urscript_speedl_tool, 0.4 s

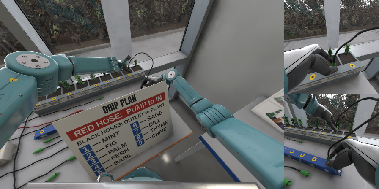R 2 495 459, -58 76 -28, -46 -3 89, 1, tips 15 36 124, 16 59 126, 7 45 63. L -96 439 590, 52 80 31, 53 -2 -85, 2, tips 15 -34 124, 17 -57 126, 6 -46 62. Base. Head 0 50. Camera 555, 0 77 64, 100 0 0

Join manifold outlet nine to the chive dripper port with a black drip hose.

speedl(in_tool([0.000, 0.000, 0.000, 0.00, 0.00, 0.00]), a=5) # right
rq_move(255) # right
set_thumb([-0.001, 0.005, -0.002]) # right
set_index([0.000, -0.005, -0.001]) # right
set_middle([0.000, 0.000, 0.000]) # right
speedl(in_tool([-0.016, 0.001, 0.023, 0.00, 0.00, 0.00]), a=5) # left
rq_move(255) # left
set_thumb([0.000, 0.000, 0.000]) # left
set_index([0.000, 0.000, 0.000]) # left
set_middle([0.000, 0.000, 0.000]) # left
set_base([0.000, 0.000, 0.000])
set_head([0.00, 0.00])
